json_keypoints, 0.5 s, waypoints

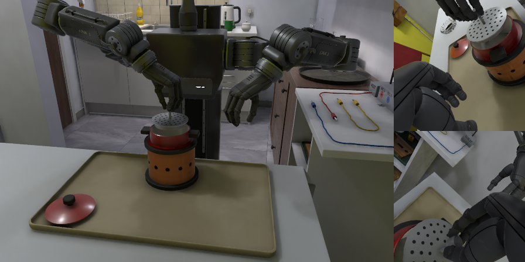R 427 20 225, 0 4 -100, 0 100 4, 10, tips 13 26 104, 19 48 105, 3 49 106, -10 42 102, -23 44 92. L 478 209 219, 0 0 -100, -37 93 0, 27, tips 13 -19 104, 18 -60 105, 3 -59 105, -10 -60 102, -23 -61 92. Base. Camera 1182 211 503, -90 -14 -41, -16 99 0
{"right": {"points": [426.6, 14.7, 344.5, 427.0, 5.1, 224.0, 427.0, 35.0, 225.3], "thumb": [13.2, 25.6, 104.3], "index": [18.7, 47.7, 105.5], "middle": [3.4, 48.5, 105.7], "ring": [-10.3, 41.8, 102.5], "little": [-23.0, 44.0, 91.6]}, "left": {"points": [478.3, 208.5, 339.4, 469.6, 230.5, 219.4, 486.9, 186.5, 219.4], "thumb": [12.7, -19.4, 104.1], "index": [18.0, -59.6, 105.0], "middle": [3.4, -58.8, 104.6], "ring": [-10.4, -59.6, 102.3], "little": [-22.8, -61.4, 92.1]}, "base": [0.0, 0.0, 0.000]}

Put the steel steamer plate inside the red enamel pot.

{"right": {"points": [426.6, 12.9, 287.7, 427.1, 10.0, 167.3, 427.1, 29.9, 168.5], "thumb": [15.2, 42.1, 99.1], "index": [17.1, 37.5, 101.3], "middle": [4.1, 42.1, 102.4], "ring": [-10.3, 42.3, 102.5], "little": [-23.1, 44.4, 91.6]}, "left": {"points": [478.3, 208.3, 339.4, 469.6, 230.4, 219.5, 487.0, 186.3, 219.4], "thumb": [12.8, -18.9, 104.1], "index": [17.8, -59.9, 104.8], "middle": [3.4, -58.9, 104.6], "ring": [-10.4, -59.8, 102.3], "little": [-23.2, -61.2, 92.0]}, "base": [0.0, -0.1, 0.000]}
